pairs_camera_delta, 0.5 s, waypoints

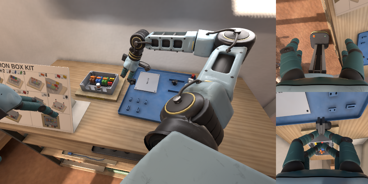R -59 -80 657, -31 59 74, -33 67 -67, 10, tips 19 -14 130, 19 12 130, -19 5 128, -19 -5 127. L -280 92 299, 0 71 71, 51 -61 61, 112, tips 19 66 131, 19 -66 131, -19 -66 131, -19 66 131. Base. Head -59 45. Camera 543, 0 -70 -71

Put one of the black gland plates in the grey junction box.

R: position x=-148 y=+12 z=-7 rotation rx=+0.5 ry=-5.8 rz=-4.7 grip=-10 thumb thumb_x=+0 thumb_y=+29 thumb_z=-18 index index_x=+0 index_y=-42 index_z=-34 middle middle_x=+0 middle_y=-34 middle_z=-29 ring ring_x=+0 ring_y=+33 ring_z=-28 | L: position x=+0 y=+0 z=+0 rotation rx=+0.0 ry=+0.1 rz=-0.1 | base forward=+0 left=+0 turn_left=+0.0
